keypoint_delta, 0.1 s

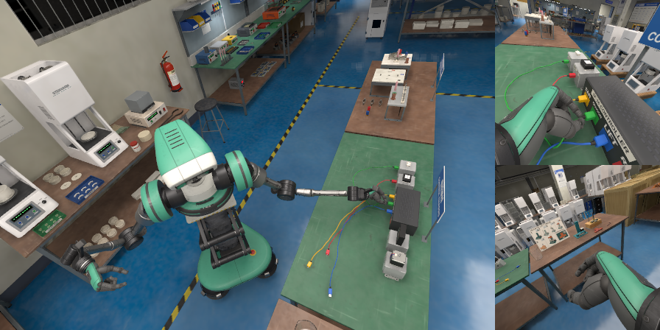R -650 885 391, 77 61 19, 25 -1 -97, 18, tips 15 24 124, 15 70 125, 6 43 74, -10 40 66, -21 39 60. L 521 1130 793, 63 71 -33, -46 0 -89, 0, tips 15 -39 123, 16 -54 124, 7 -43 71, -10 -40 63, -22 -40 57. Base. Camera 1170, -12 68 72, 98 18 0

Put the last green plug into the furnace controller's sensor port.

R500500500t500500500i500500500m500500500r500500500l500500500 L506501491500498499500498499t500497499i500502499m500500500r500500500l500500500 B500500500
